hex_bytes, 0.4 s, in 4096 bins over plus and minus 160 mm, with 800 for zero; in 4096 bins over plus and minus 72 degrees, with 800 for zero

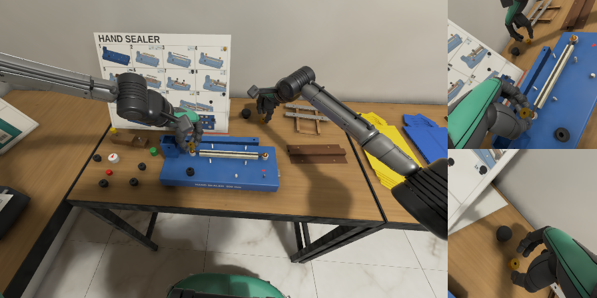R 137 455 507, 0 100 1, -19 -1 98, 33, tips 15 23 124, 24 71 125, 6 71 125, -10 40 66, -21 39 59. L -98 406 336, -3 100 -9, -56 -9 -83, 13, tips 15 -32 124, 24 -60 126, 6 -60 125, -10 -43 56, -22 -42 51. Base. Head 4 43. Camera 495, -1 79 62, 100 1 0

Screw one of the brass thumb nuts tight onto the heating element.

800800800800800800A728008008008008008008008008008008008008008008008007F883B8067FC800FFF7EC7FF800800800800800800800800800800800800800800800800800800
